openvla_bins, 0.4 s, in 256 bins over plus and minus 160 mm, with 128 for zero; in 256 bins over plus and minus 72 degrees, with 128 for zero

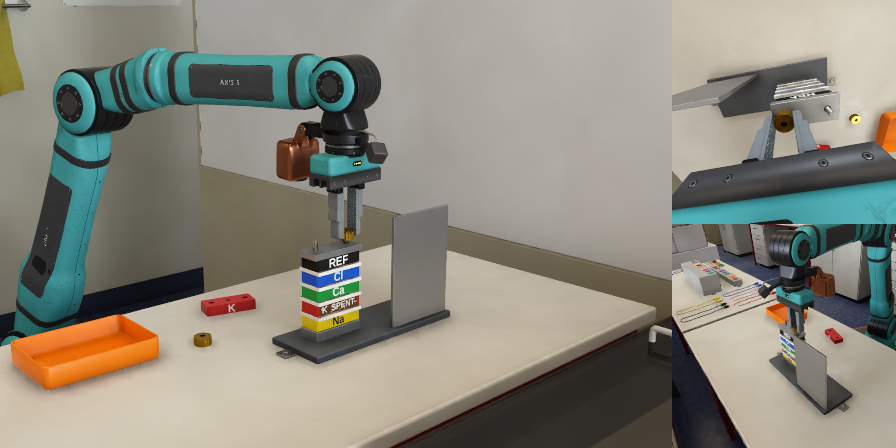R 15 7 1342, 0 97 26, -71 18 -68, 26. Camera 521, 0 -97 -25

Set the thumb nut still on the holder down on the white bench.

128 106 124 128 131 129 0
